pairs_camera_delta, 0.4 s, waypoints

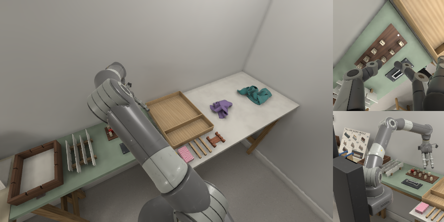R -245 -2 954, 5 71 70, 95 19 -26, 31, tips 0 -29 176, 30 124 157, 0 26 178, -30 124 157. Camera 1702, 0 -69 -72

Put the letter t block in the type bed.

position x=-4 y=+5 z=+44 rotation rx=+0.1 ry=+20.8 rz=+21.5 grip=+1 thumb thumb_x=+0 thumb_y=+1 thumb_z=+0 index index_x=+0 index_y=+0 index_z=+0 middle middle_x=+0 middle_y=+1 middle_z=+0 ring ring_x=+0 ring_y=+0 ring_z=+0
